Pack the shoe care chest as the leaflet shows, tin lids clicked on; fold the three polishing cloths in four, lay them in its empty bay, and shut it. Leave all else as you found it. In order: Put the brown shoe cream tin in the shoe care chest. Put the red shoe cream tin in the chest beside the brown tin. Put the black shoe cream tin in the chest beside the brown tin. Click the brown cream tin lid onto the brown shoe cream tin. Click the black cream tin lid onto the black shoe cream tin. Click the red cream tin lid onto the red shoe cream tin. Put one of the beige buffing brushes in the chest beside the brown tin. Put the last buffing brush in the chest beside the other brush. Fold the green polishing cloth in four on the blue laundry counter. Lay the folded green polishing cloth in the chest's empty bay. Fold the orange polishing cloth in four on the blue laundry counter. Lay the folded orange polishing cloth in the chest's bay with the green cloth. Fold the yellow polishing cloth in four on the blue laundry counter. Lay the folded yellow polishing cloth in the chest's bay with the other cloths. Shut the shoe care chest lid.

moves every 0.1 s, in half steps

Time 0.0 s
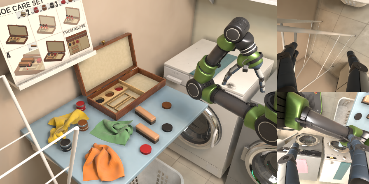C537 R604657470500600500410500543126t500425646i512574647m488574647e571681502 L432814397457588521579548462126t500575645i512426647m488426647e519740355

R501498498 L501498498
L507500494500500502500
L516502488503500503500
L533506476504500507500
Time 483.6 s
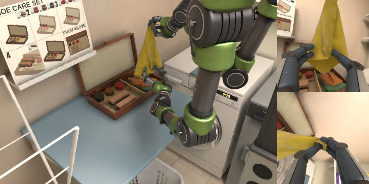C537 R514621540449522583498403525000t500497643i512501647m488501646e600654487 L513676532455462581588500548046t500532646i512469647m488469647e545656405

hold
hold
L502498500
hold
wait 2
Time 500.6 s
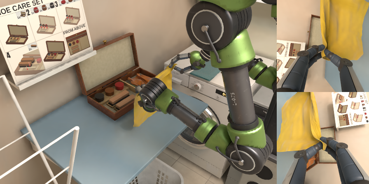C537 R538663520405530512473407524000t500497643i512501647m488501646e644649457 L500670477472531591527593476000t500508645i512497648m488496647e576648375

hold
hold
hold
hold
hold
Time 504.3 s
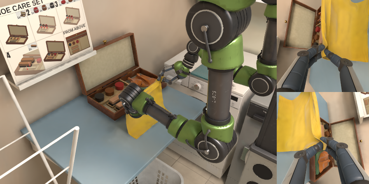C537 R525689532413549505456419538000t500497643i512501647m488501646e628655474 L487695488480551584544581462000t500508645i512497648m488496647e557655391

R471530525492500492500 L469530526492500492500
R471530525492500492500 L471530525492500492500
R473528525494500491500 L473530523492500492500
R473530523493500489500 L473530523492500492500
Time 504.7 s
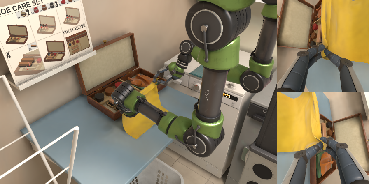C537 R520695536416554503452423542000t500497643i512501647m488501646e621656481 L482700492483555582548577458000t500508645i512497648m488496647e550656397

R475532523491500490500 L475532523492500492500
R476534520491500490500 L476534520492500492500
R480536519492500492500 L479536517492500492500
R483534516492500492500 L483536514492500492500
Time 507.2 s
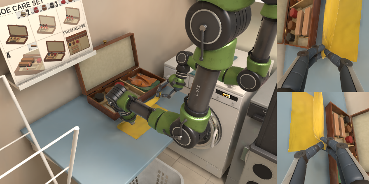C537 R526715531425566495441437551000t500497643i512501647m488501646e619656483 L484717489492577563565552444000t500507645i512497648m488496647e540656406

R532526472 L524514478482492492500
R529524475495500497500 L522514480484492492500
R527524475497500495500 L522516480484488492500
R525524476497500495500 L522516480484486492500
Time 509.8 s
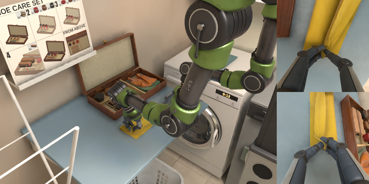C537 R534728524430571491437445555000t500497643i512501647m488501646e622656480 L490729485498597523587513452000t500507645i512497648m488496647e532654417

R500508502 L495510505490496494500
R500508500 L493510506491496496500m500514493
R498506500500500498500 L495510505491496496500
R498504500 L495508505491496498500
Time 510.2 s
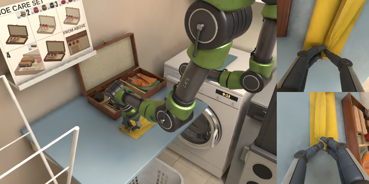C537 R534730524431571491437445555000t500497643i512501647m488501646e621656481 L489731486500598517588508454000t500507645i512497648m488496647e528652421

R500502502 L497506503
R502502500 L498502500498498499500
hold
hold
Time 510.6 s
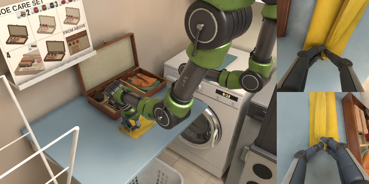C537 R534731524431572491437446555000t500497643i512501647m488501646e621656481 L489731486501599515589506455000t500507645i512497648m488496647e527652423

hold
hold
L500502498
R502498500
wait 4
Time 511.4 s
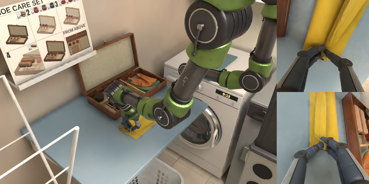C537 R534730524431572491437446555000t500497643i512501647m488501646e621656481 L489732486502599515589505455000t500507645i512497648m488496647e526651423

hold
Lt500484492i500515492m500512494
L503500495t500493496i500505496m500504497
Lt500505499i500493498m500493499
L505502495t500510500i500488499m500488500
L505500495t500511501i500487499m500488500
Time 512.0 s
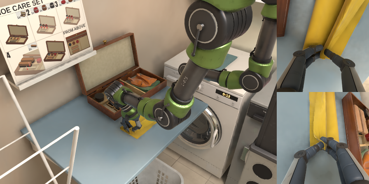C537 R534731524431572491436446555000t500497643i512501647m488501646e621656481 L489732486502599515589505455007t500513645i512490646m488489646e527652423

L505500495i500491500
L505498495t500502500i500496500m500497500
L505498495
L505498497t500499500
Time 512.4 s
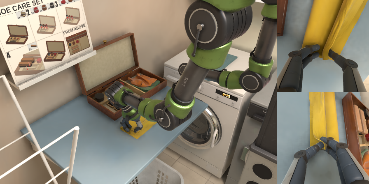C537 R534730524431572491436446555000t500497643i512501647m488501646e621656481 L490732485501599515589505455017t500518645i512484646m488483646e527652422

L505500497
L505502497
hold
L503502497
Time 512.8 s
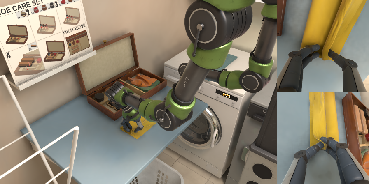C537 R534730524431572491436446555000t500497643i512501647m488501646e621656481 L490732485501599515589506455017t500517645i512484646m488483646e528652421

hold
hold
hold
Lt500504500i500496500m500496500
L500500498t500512500i500488500m500488500
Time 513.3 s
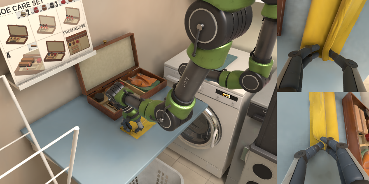C537 R534730524431572491436446555000t500497643i512501647m488501646e621656481 L491732485502599515589505455020t500519645i512482646m488482646e528652421

Lt500512500i500488500m500488500
L500502498t500509500
L501502498t500505500
L501504498t500503500
hold
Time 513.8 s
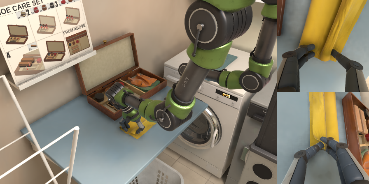C537 R534730524431572491436446555000t500497643i512501647m488501646e621656481 L490733485502599515589505455040t500529645i512471646m488472646e528652421

L501502498t500503500
Lt500503501
L501500496
Lt500503501
L503502495t500503501
L503502495
hold
hold
L501502496
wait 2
Lt500511500i500492500m500492500
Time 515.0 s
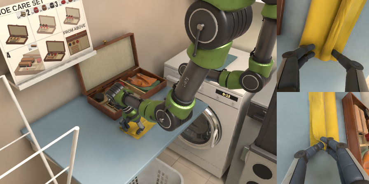C537 R534730524431572491436446555000t500497643i512501647m488501646e621656481 L490733485502599515589505455042t500530646i512471646m488472646e528652421

L503502495t500513500
Lt500513500
Lt500509500i500497500
hold
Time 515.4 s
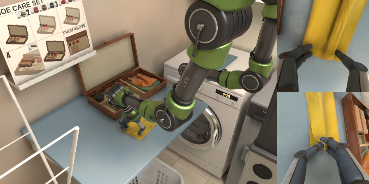C537 R534730524431572491436446555000t500497643i512501647m488501646e621656481 L490733484502599515589505455060t500541645i512464646m488464646e528652421

L503502497t500503500i500501500m500501500
Lt500492499i500506499m500506499
Lt500484498i500511499m500511499
L503500497t500480497i500513498m500513498
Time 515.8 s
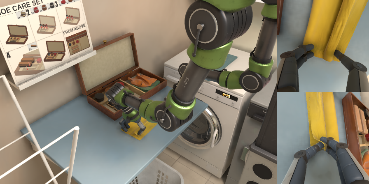C537 R534730524431572491436446555000t500497643i512501647m488501646e621656481 L491733484502599515589505455045t500533644i512471646m488471646e528652421

L503500497i500510499m500510499
L501500498t500493500i500507500m500507500
hold
Lt500501502
hold
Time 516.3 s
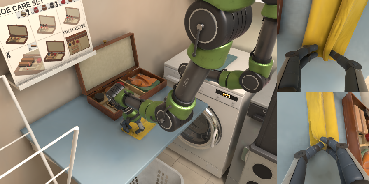C537 R534730524431572491436446555000t500497643i512501647m488501646e621656481 L491733484501599515589506455027t500524644i512479645m488479645e528652421

Lm500501501
Lt500501501i500500501m500500501
hold
L503500497t500504501i500496501m500496501
Lt500511501i500488501m500488501
L505500497t500516501i500482501m500482501
L505500497t500516500i500484500m500482500
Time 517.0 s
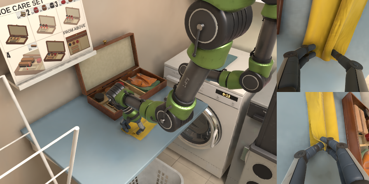C537 R534730524431572491436446555000t500497643i512501647m488501646e621656481 L491733484501599515589506455038t500528645i512473647m488474647e529652420

L505502495t500514500m500486500
L505502495t500511500m500494500
L505500495t500508500
L505500495m500501500
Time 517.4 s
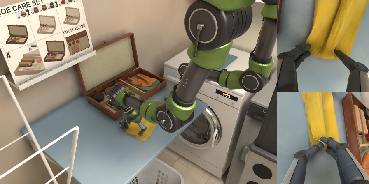C537 R534730524431572491436446555000t500497643i512501647m488501646e621656481 L491733483502599515589505455066t500543645i512460647m488459647e529653420

L505500495
L505500497t500496500i500503500m500503500
L505500497t500487499i500509499m500508499
Lt500479497i500515498m500514498
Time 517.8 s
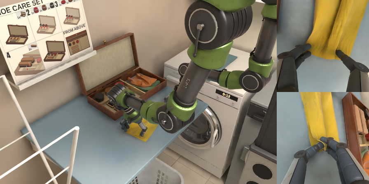C537 R534730524431572491436446555000t500497643i512501647m488501646e621656481 L492733483502599515589505455062t500541645i512463646m488462647e530653419

L503500497t500481497i500514498m500514498
L501500498t500489499
Li500506500m500506500
hold
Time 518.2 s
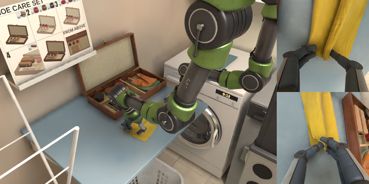C537 R534730524431572491436446555000t500497643i512501647m488501646e621656481 L492733483502599515589505455031t500524643i512476645m488475645e530653419

Lt500501501i500502501m500501501
Lt500501501
Li500500501
Lt500501501
hold
L501496498t500501501i500498501m500499501
L501494498t500502501i500497501m500498501
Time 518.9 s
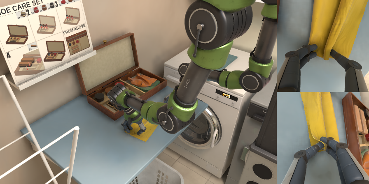C537 R534730524431572491436446555000t500497643i512501647m488501646e621656481 L492733483501599515589506455032t500526645i512477646m488476646e530653419

L501490498
L502486500i500498500
R501498498500502500500 L502484500500502502500
L504482499505504503500
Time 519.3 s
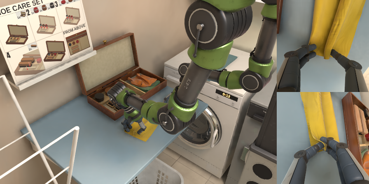C537 R534730524431572491437446555000t500497643i512501647m488501646e621656481 L492731483501599515589506455035t500527645i512475647m488475647e530653419

L505480497507506504500
L507476496512508507500
L508474498514508509500
L508478498514510509500
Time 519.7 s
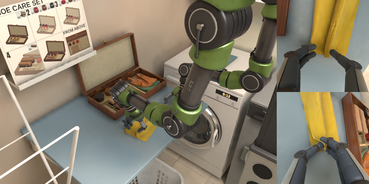C537 R534730524431572492437446556000t500497643i512501647m488501646e621656481 L493727483498598522586513451035t500527645i512474647m488475647e534654415

L506482499512508507500
R500500500 L504488499509506504500
L504492499
hold
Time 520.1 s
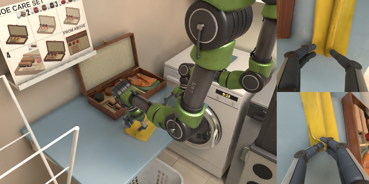C537 R534730524431572492437446556000t500497643i512501647m488501646e621656481 L494725483496596527584517449035t500527645i512474647m488475647e536655412

L501498498
hold
hold
L504502501496496499500
L507506503491494496500
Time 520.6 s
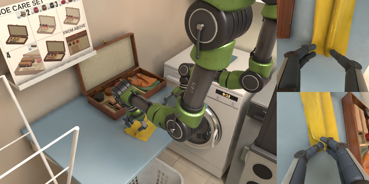C537 R534730524431572492437446556000t500497643i512501647m488501646e621656481 L494725483497597526585516450035t500527645i512474647m488475647e536655412

L512510507484490492500
L514514509481488488500
L512516507483490490500
L509520502
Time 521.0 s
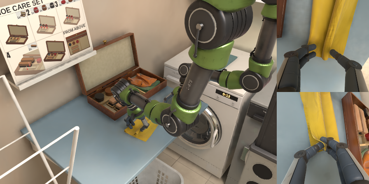C537 R534731524431572492437446556000t500497643i512501647m488501646e621656481 L496728484501599516588507454035t500527645i512474647m488475647e533654417

L504520501495496497500
L503518497
L501514498
L501510498
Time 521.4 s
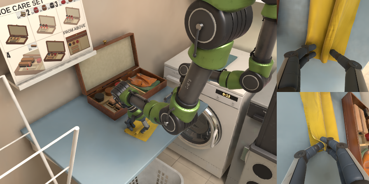C537 R534730524431572492437446556000t500497643i512501647m488501646e621656481 L496731484502599514589505455035t500527645i512474647m488475647e532654418

L500506500
hold
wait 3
L501500498
hold
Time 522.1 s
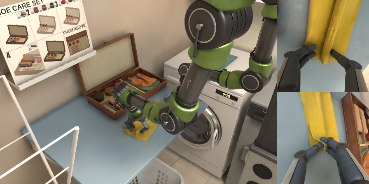C537 R534731524431572492437446556000t500497643i512501647m488501646e621656481 L496731484501599514589505455035t500527645i512474647m488475647e532653418

L501502498
hold
L500502500
L500502500
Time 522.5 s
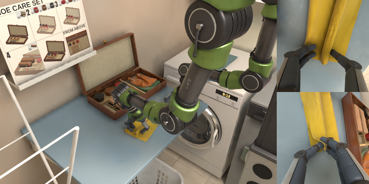C537 R534731524431572492437446556000t500497643i512501647m488501646e621656481 L496732484502599514589505455035t500527645i512474647m488475647e532653418

hold
hold
L501500498
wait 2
L503500497t500508500i500492500m500492500
L505500497t500510500i500490500m500490500
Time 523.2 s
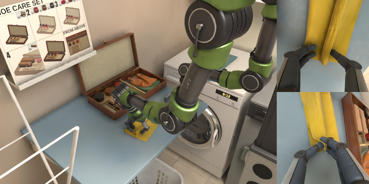C537 R534731524431572492437446556000t500497643i512501647m488501646e621656481 L496732484501599514589505455038t500528646i512473647m488473647e531653419

L507500494500500498500
L507500494
L507500494500498498500
L507500494
